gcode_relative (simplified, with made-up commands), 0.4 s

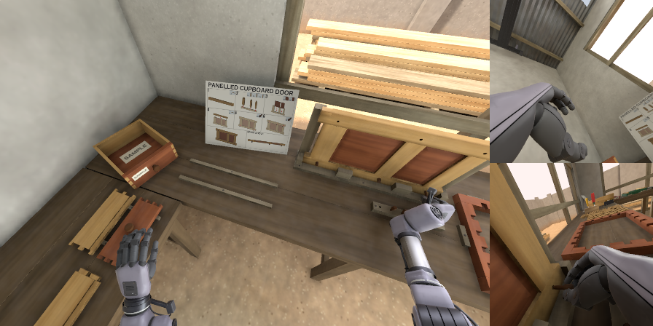R 529 -744 51, 73 -33 -60, -41 -91 0, 7, tips 15 36 124, 21 59 126, 5 58 125, -12 43 56, -28 40 51. L 398 259 172, 98 0 -17, -17 0 -98, 62, tips 15 -8 124, 24 -85 125, 5 -86 125, -14 -86 122, -36 -86 109. Base. Head -3 54. Camera 233 -4 752, 59 -3 -81, -5 -100 0

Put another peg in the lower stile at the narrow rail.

T1 G91 G1 X3.1 Y-1.3 Z0.0 A0.0 B0.0 C0.0 S0.0
T2 G91 G1 X0.0 Y0.0 Z0.0 A0.0 B0.0 C0.0 S61.8
